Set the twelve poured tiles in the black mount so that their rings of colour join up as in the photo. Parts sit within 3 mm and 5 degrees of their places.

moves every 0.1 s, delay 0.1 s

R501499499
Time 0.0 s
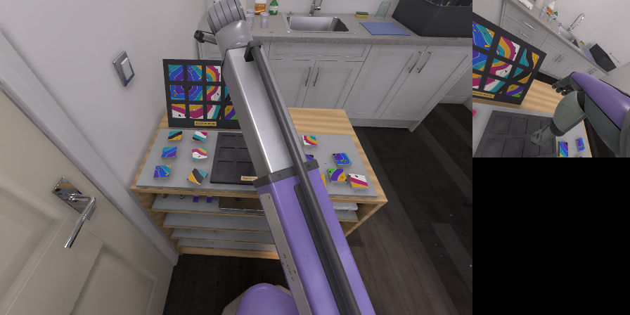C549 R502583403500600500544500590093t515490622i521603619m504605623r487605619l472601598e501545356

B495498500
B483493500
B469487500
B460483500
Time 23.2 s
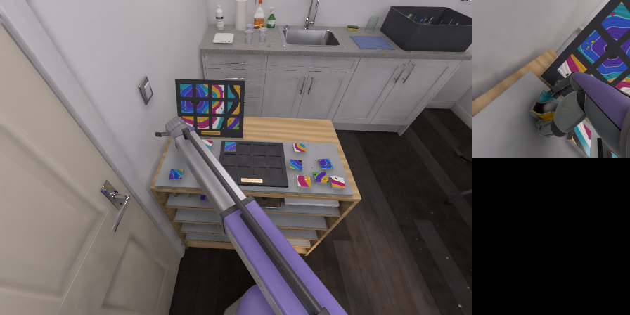C549 R439679430500600501497499600055t515510622i523580623m506582623r491532579l482532570e458627381

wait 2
Ri500499500
Rt500504500i500502500m500498500
Rt500510499i500499500m500495499r500499496l501500498
Rt501516498i500495500m500492499l502499496
Rm500492499r500499496
R501495499t500514498i499492499m500491498r500499496l502499496
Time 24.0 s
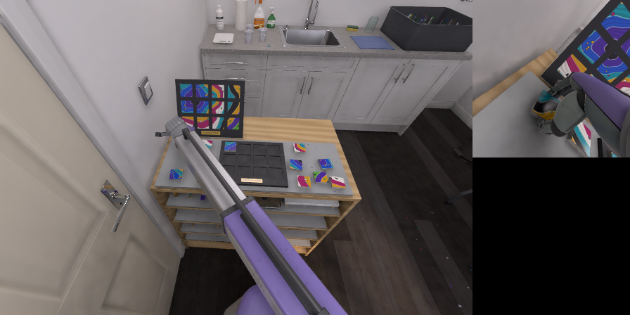C549 R439679430500600501497499600050t516514622i524580623m506580623r491531576l483531567e458627381

R501489499r500499496l501499496
R501482499r500499496l501499496
R500478500i500494500r500499496l501499496
R505479499500498500500r500499496l501500497
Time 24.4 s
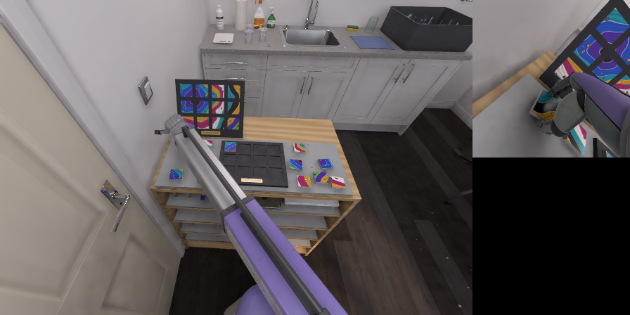C549 R439674430500600501497499600050t515514622i523579623m506579623r492529571l484530562e458623381

R513485498500495500500r500499496
R530490496500489500500r500499496l500501498
R551495495500481500500
R567498493500475500500r500500496l500501499
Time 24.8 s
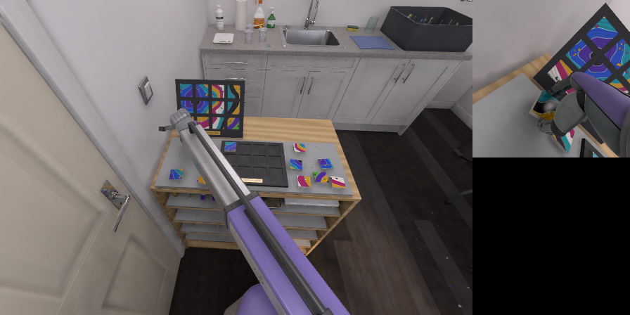C549 R446670429500600501487499599050t515514622i524579623m507579623r492528568l484530559e464619380

R576499492500472500500
R576500492499471500500
R576499493499471500500t501515498r500500497l500500499
R576499493500471500500
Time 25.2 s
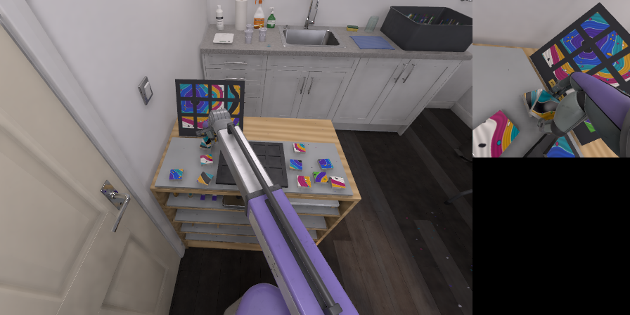C549 R474670426500600500452500588050t515514622i524579623m507579623r492529566l483531557e495619379

R576499492500471500500
R576500492499471500500
R576499492499471500500
R576499492499471500500
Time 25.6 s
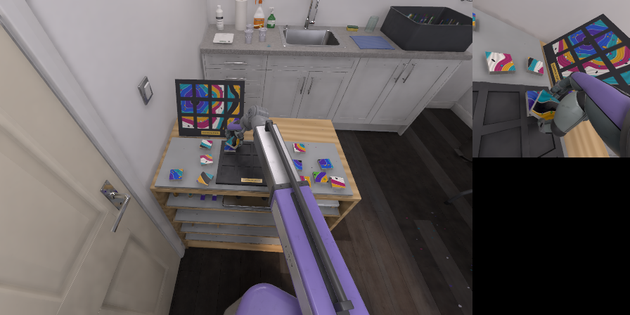C549 R503670424500600501422499562050t515514622i524579623m507579623r492528565l483531556e527619383

R576499492499471500500
R573500493499472500500
R567500493499474500500
R557501494499478499500
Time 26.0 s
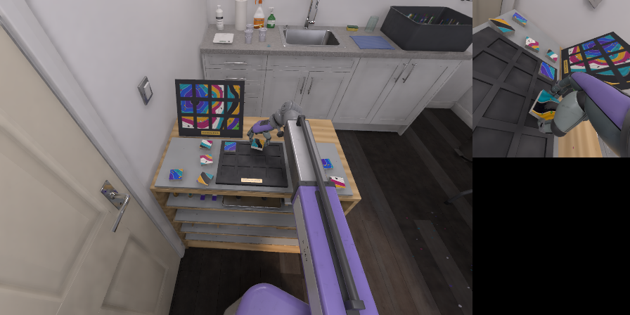C549 R531670421499600501404499529050t515514622i524579623m507579623r492528565l483531556e555620389

R545502495499483499500
R529503496499488499500
R517504498
R507503499499497499500
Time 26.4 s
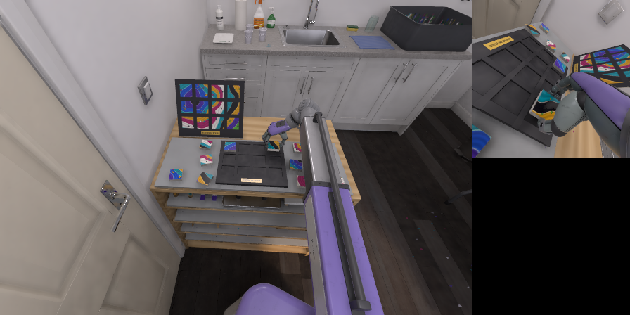C549 R546671419499600501400499508050t515514622i524579623m507579623r492528565l483531556e571620394

R503502499
hold
R501500498
hold
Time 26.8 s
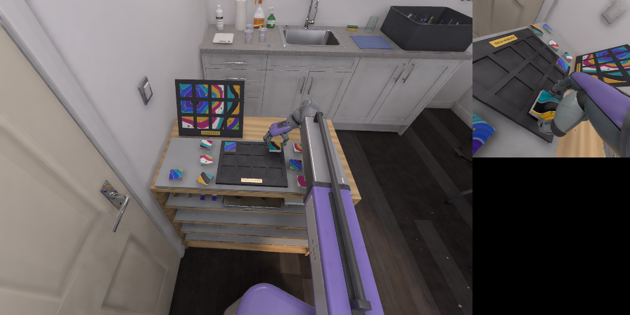C549 R548673419500600500400500507050t515514622i524579623m507579623r492528565l483531556e572622396

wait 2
R500502501
R500506502t502515497m499492499r500501498
R500508501
R500508499
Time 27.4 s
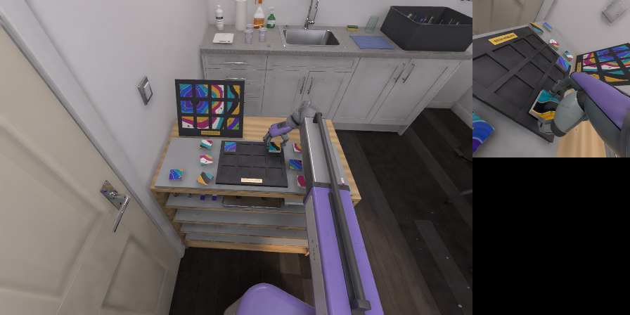C549 R548674420500600500400500507050t516514622i524579623m506579623r492529564l483531556e572623396

R500506499
R500503499
hold
hold
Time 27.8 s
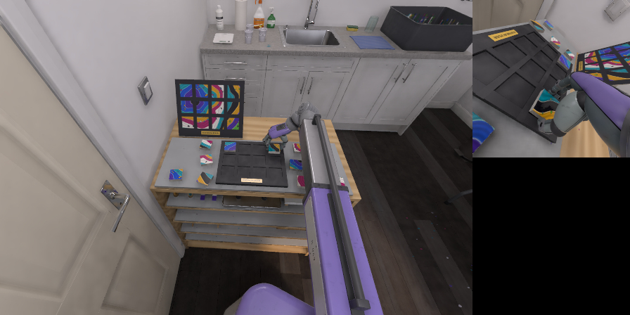C549 R548677420500600500400500507050t516515622i524580623m506580623r492529564l483531556e572625397

hold
R501500499
R501500500t500514497i499493499m500491498
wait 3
Rt500507499i500496500m500496499
Rt500499500i500500501m500500501r500500501
Ri500501500m500501500r500500501
Rt500499500r500500499
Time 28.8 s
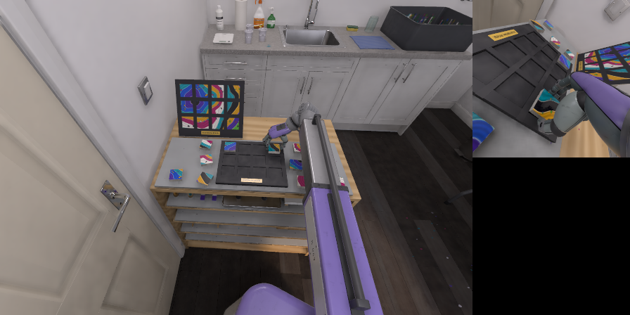C549 R548677420500600500400500507052t516514622i524581623m506580623r492529564l483531556e572625397

Rt500499500i500501500m500501500r500500499
Ri500501500m500501500
Rt500495500i500505500m500506500r500500501
Rt499494500m500507500r500500505l500500505
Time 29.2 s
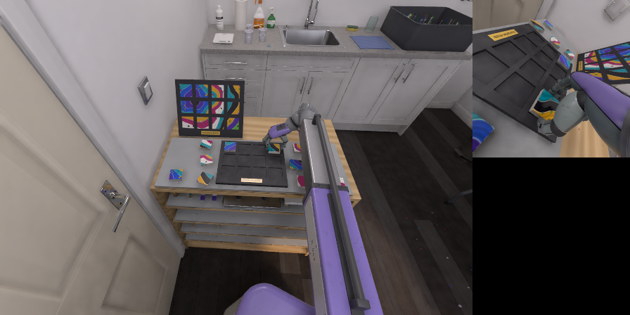C549 R548677420500600500400500507054t516513622i524583623m506581623r492529564l483531556e572625397

Rt499493500i500503500m500507500r499501510l500499507
Rt498495500l499501507
R500497499t498496500r499502508l500501507
R501492499m500499500l500502507
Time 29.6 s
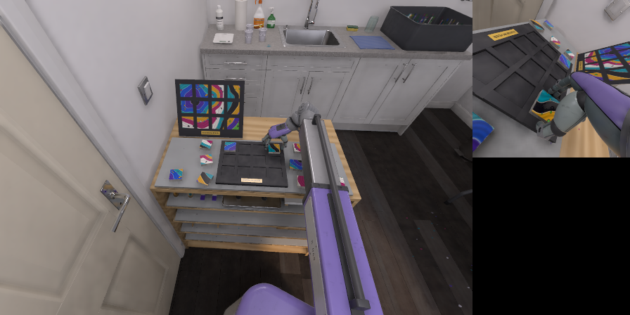C549 R548677420500600500400500507065t516507622i524586623m506589623r492530574l482531563e572625397

R500486499t499500500m500498500r500501503l500501506
R501482498t500503500l500501502
R504483499m500498500l500501502
R511487499m500499500
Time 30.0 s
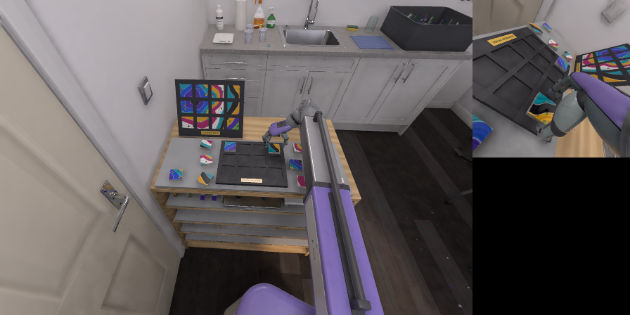C549 R548672420500600500400500507064t514507622i524586623m506587623r491531578l482532569e572622397

R526492501
R544497501
R555499502l500500501
R557501502
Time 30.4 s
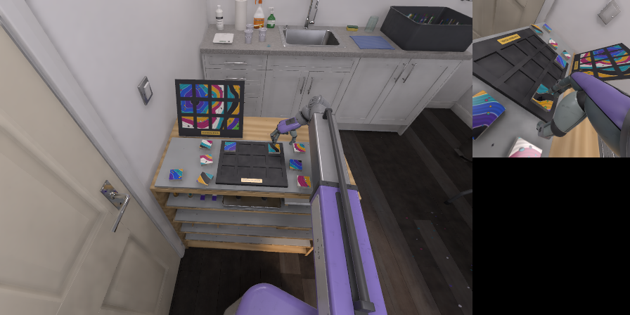C549 R560670421500600500400500507063t515508622i524586623m506587623r491531578l482532570e580619397

R549502502
R538504501
R525506500
R514507499
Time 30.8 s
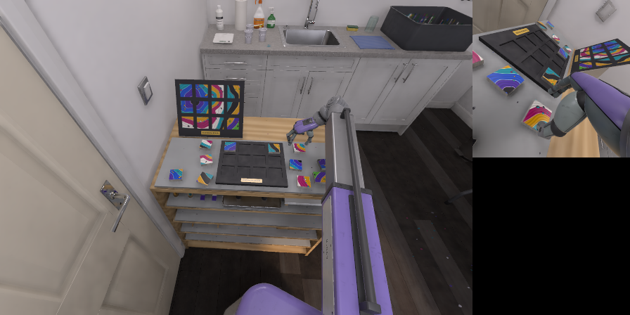C549 R578672422500600500400500507063t515508622i524586623m506587623r491531578l482532570e599621399

R506505499
R502503499
R501502499
hold
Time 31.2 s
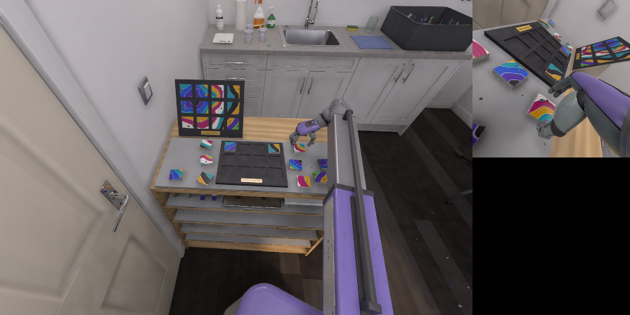C549 R579674422500600500400500507063t515508622i524586623m506587623r491531578l482532570e600622399

hold
hold
R499503500
R499507501
R499511500
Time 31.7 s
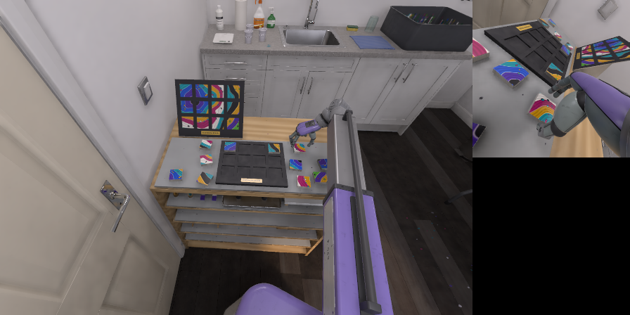C549 R579674422500600500400500507063t515508622i524586623m506587623r491531578l482532570e600623399

R500511499
R500508499
R500504499
hold
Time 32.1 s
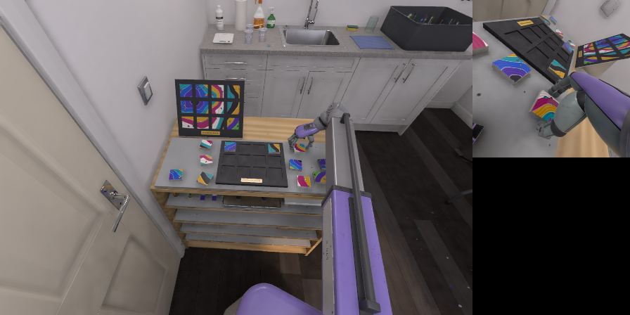C549 R579679422500600500400500507063t515508622i524586623m506587623r491531578l482532570e600627400

hold
hold
Rt500503500i500496500m500496500
Rt500504500i500495500m500495500
Ri500495500m500495500
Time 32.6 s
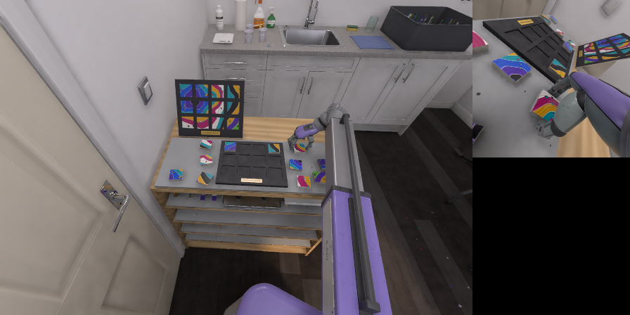C549 R579679422500600500400500507059t515510622i523584623m506585623r491531578l482532570e600627400

Rt500503500i500495500m500495500
Ri500495500m500495500
Rt500499500i500495500m500495500
Rt501503500i500499500m500499500
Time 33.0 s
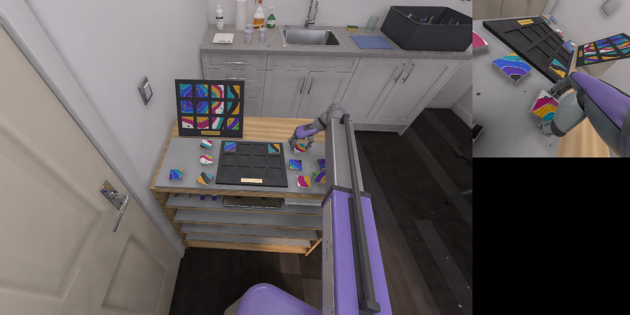C549 R579679422500600500400500507052t515512622i524579623m506579623r491531578l482532570e600627400

Rt501510499i500497500m500497499r500499497l501500498
Rt501516498i500495500m500494499r500499496l501499496
Ri499493500m500493498r500499496l502499496
R501495499t501516497i499490499m500490498r500499496l501499496
R501489499r500499496l501499496
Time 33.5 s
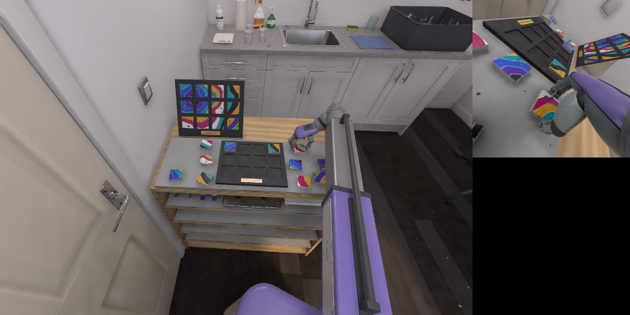C549 R579679422500600500400500507050t515514622i524579623m506579623r492530575l483531566e600627400

R501482498r500499496l501499496
R500478498t500516497r500499496l501500496
R499480499500502500500r500499496l501500497
R496485499500506501500r500499496l500500497
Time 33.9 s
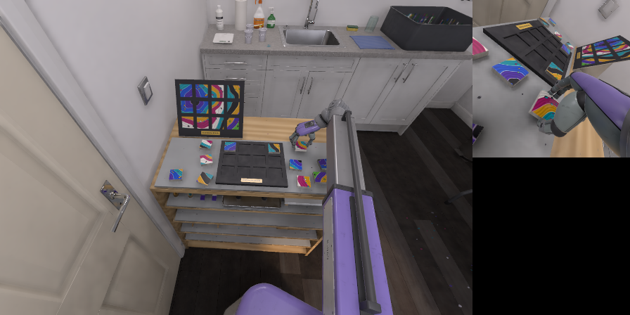C549 R579674422500600500400500507050t515514622i524579623m507579623r492529571l484530561e600623399

R492491499500515501500r500499496
R486495498500527500500
R481498497500535500500t501516497r500500496l500501498
R479498497500539500500
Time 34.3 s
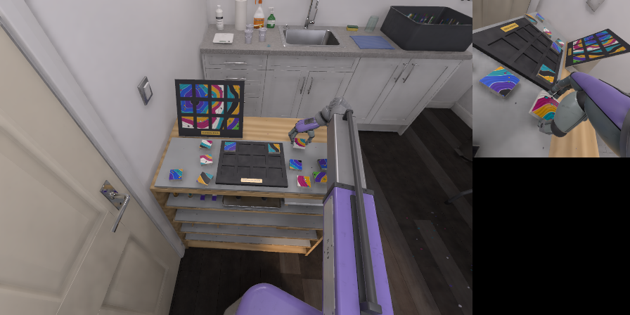C549 R576670422500600500403500526050t515514622i524579623m507579623r492528567l483530558e597620395

R478499498501540500500
R478499498501541500500
R478499497501541500500r500501498
R478499497501541500500
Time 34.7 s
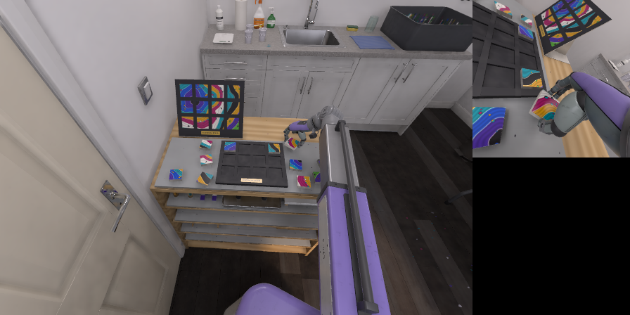C549 R568670422500600499430500571050t515514622i524578623m507579623r492528565l483531556e584619381

R478498498501541500500
R478498498501541499500
R478498498501541499500
R478499498501541499500
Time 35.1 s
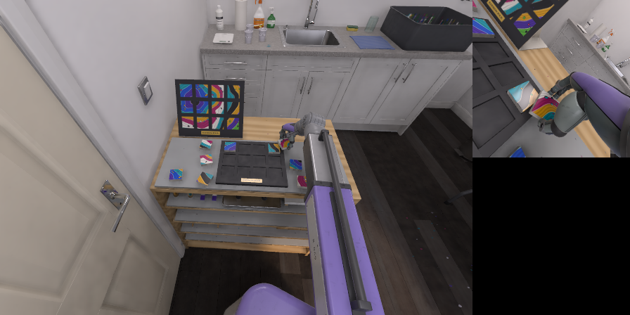C549 R559670422499600499477500597050t515514622i524578623m507579623r492529564l483531556e567619371

R478499498500541500500
R478499498500541500500
R478498498500540499500
R478498499500540499500
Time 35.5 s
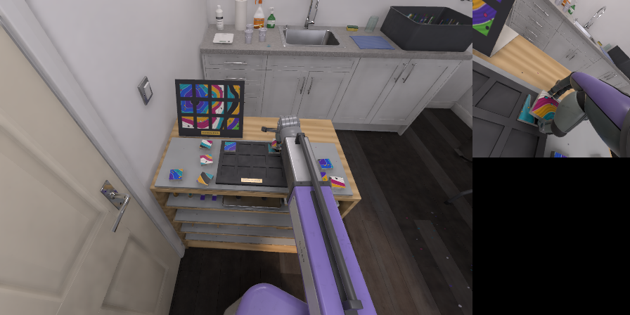C549 R551670421499600500531501595050t515514622i524578623m507579623r492529564l483531556e547619368

R478499499500541499500
R478499499500541499500
R478499498500541499500
R478499498499541499500
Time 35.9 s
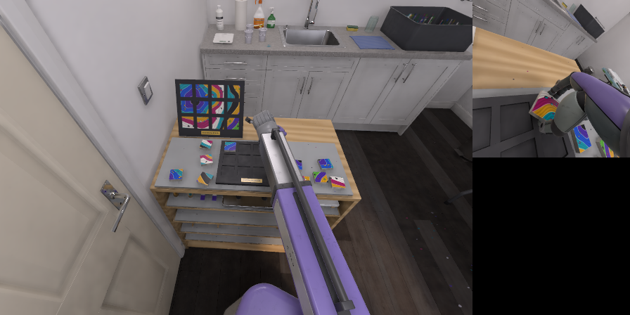C549 R542670421499600501575500566050t515514622i524578623m507579623r492529564l483531556e529619375

R479499499499539499500
R481500499499536500500
R484501499499531500500
R488502498499524500500
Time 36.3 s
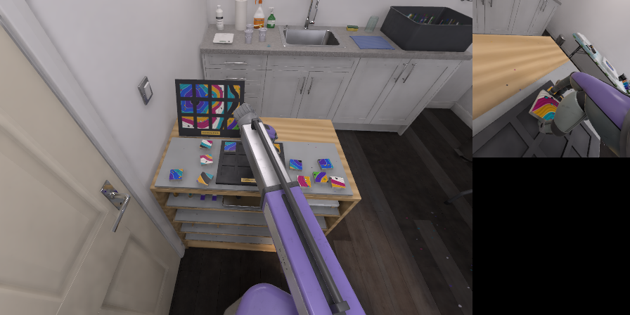C549 R534670421499600501598500519050t515514622i524578623m507579623r492529564l483531556e514619387

R492503499499516500500
R495503499499509500500
R498503499
R500502499
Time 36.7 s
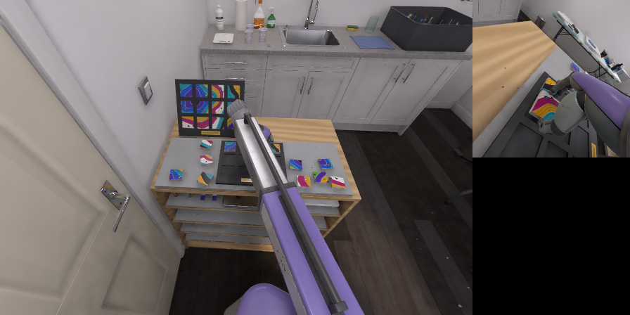C549 R531672421500600501600500494050t515514622i524578623m507579623r492529564l483531556e509621394

hold
hold
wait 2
R500503499500501500500
R500507498
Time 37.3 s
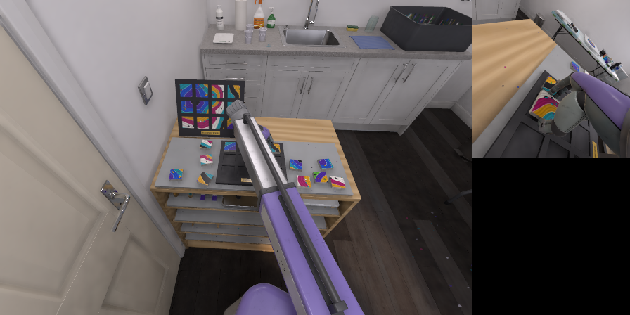C549 R531672421500600500600500494050t515514622i524578623m507579623r492529564l483531556e509621394

R500509498
R501508499
R501506499
R501503499
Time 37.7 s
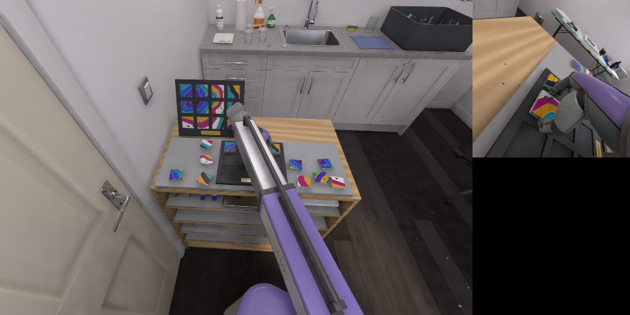C549 R530676420500600500600500493050t515514622i524578623m507579623r492529564l483531556e509624394

R500500499t502516497i499492499m499491498
hold
hold
R500500498
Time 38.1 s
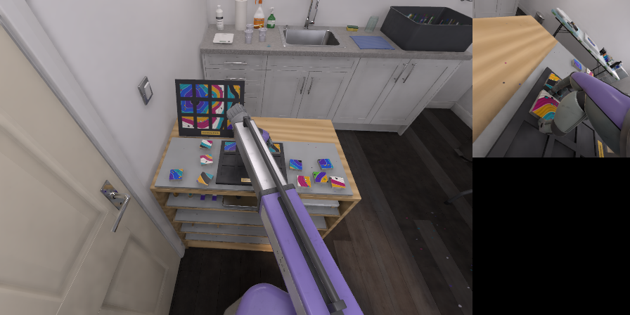C549 R530677421500600500600500493050t515514622i523579623m506579623r492529564l483531556e509625394

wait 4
Rt501508499i500495500m500495499
R499500499t500499500i500499500m500499500r500500501
Ri500501500m500501500r500500501
Rt500499500r500500499
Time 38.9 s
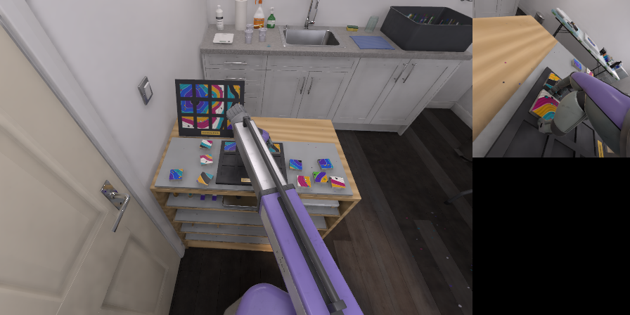C549 R530677420500600500600500493051t515513622i524580623m506580623r492529564l483531556e509625394

Rt500499500i500501500m500501500r500500499
Rt500498500i500501500m500501500r499500500
Rt500495500i500503500m500504500r500500501
Rt500495500i500503500
Rt500495500m500504500
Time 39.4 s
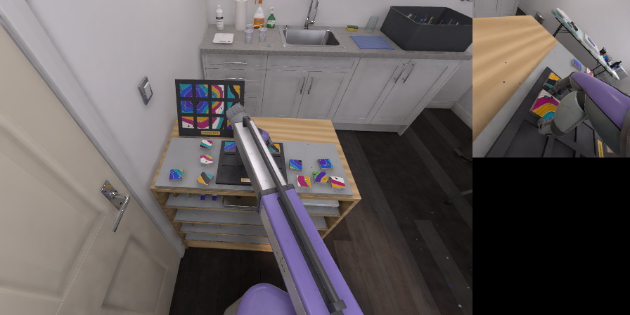C549 R530677420500600500600500493055t515512622i524582623m506582623r492529565l483531556e509625394

Rr500500499
hold
R500498499t500502500
R500495499
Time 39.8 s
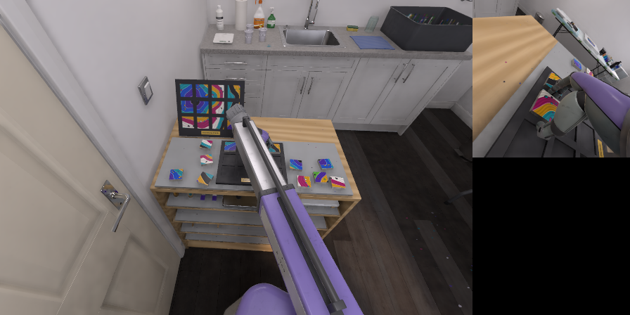C549 R530677420500600500600500493062t515507622i524585623m506584623r492529565l483531556e509625394

R499491499
R499487499t500501500m500499500r500500503l500499503
R498485499l499500505
R497486498500499500500r499502509l499500509
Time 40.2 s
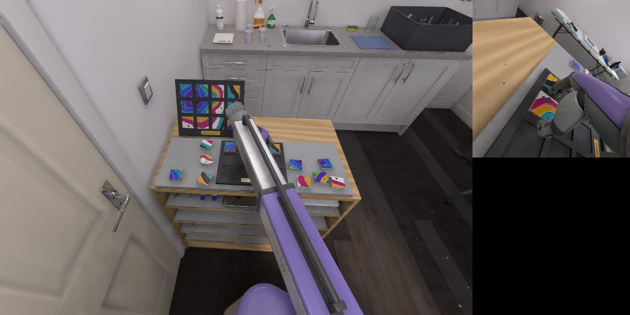C549 R529673420500600500600500493059t515510622i524585623m506585623r492529567l483531559e508622394

R495490497500498500500l500500505
R485493493500492500500r499501506l500501508
R471495487500484500500r500501505l500501506
R455496480501476500500r500501503l500502506
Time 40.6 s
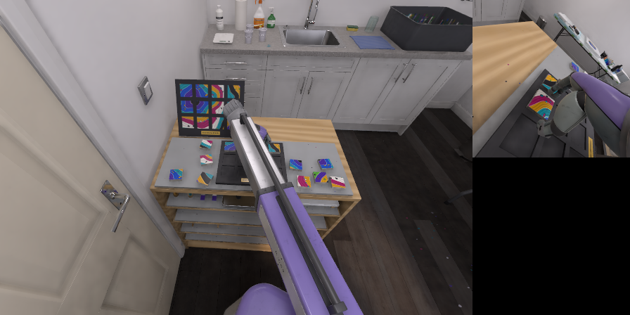C549 R525670419500600500600500500059t515510622i524585623m506585623r491530575l482531566e506620392

R442497474501470500500r500501502l500501502
R435497472500466500500l500501502
R433498471500464500500l500500501
R433499471500464501500
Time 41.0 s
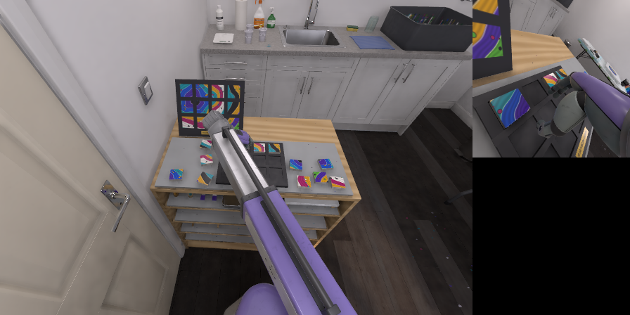C549 R503669410501600500592499540059t515510622i524585623m506585623r491532578l482532570e491619375

R433499471500464501500
R433499471500464501500
R432499471500464501500
R432500471500464501500
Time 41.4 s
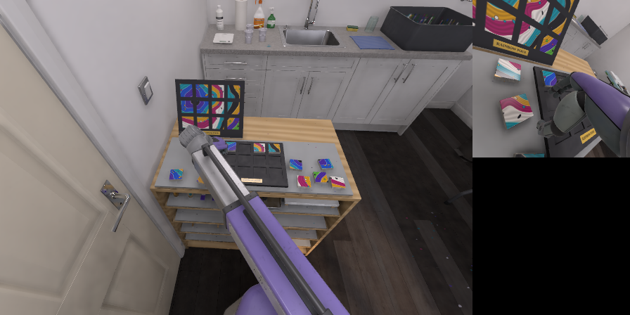C549 R477669399501600500563499578059t515510622i524585623m506585623r491532578l482532570e477619356

R432499472500464501500
R436500473500466501500
R440501475500468501500
R450503479500473501500
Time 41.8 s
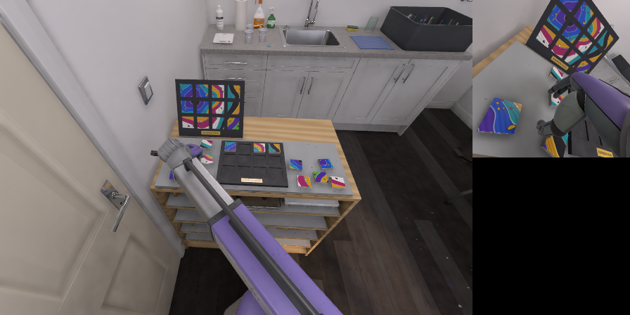C549 R451669389501600500521499598059t515510622i524585623m506585623r491532578l482532570e465619342

R462505484500479502500
R475506489500486502500
R487507494499492501500
R495506498
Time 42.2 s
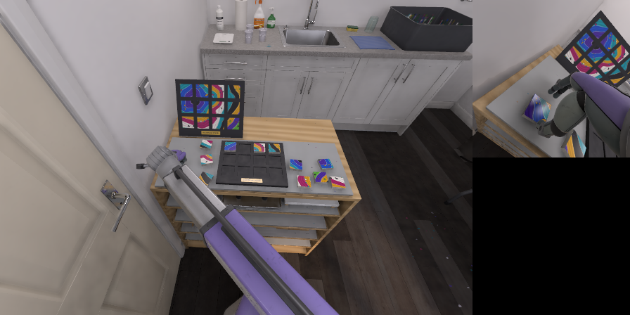C549 R437672383500600501495499600059t515510622i524585623m506585623r491532578l482532570e459621336

R499505500
R500503500500500501500
R501501499
hold
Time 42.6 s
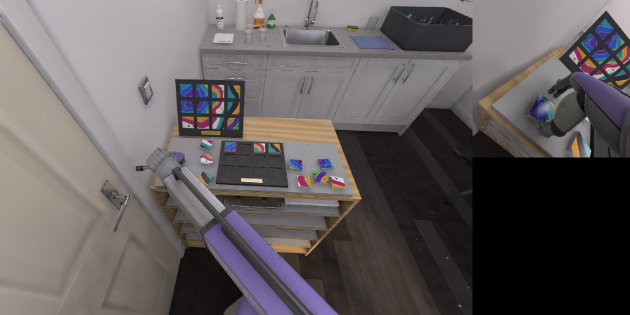C549 R436674383500600500493500600059t515510622i524585623m506585623r491532578l482532570e458622336

hold
hold
hold
R501499500
R501499501
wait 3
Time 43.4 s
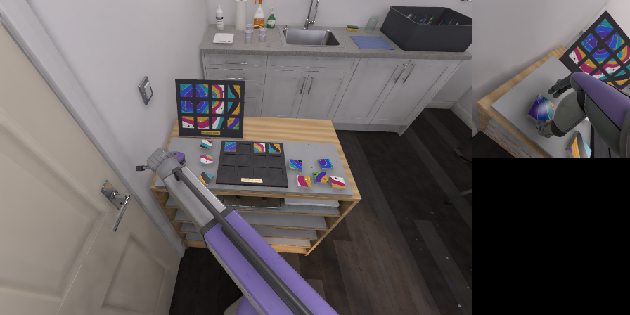C549 R436674383500600500493500600059t515510622i524585623m506585623r491532578l482532570e459622336

R502504500t500499500i500501500m500501500
R502508500
R502511500
R501511499m500501500
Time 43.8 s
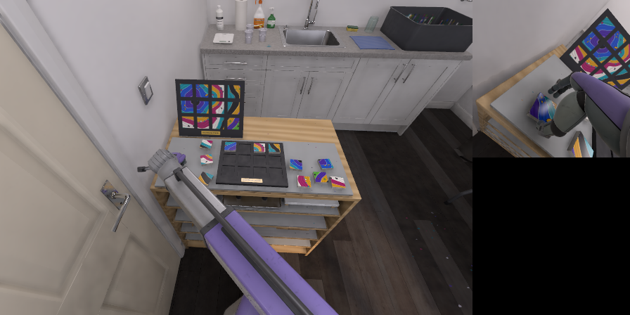C549 R436676383500600500493500600060t515509622i524585623m506585623r491532578l482532570e459624337

R501508499
R501505499
R501501500
hold
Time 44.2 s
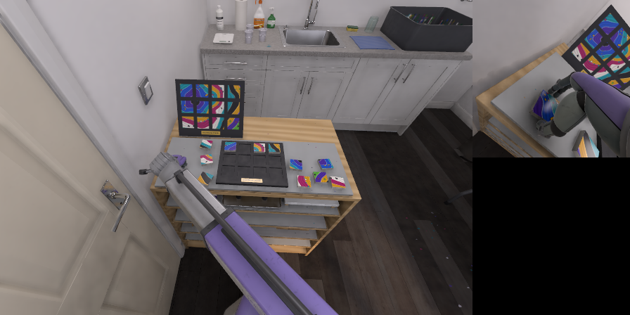C549 R436679383500600500493500600061t515509622i524586623m506586623r491532578l482532570e459627336

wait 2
Rt500503500i500494500m500496500
Rt500505500i500492500m500495500
Rm500495500
Ri500494500m500495500
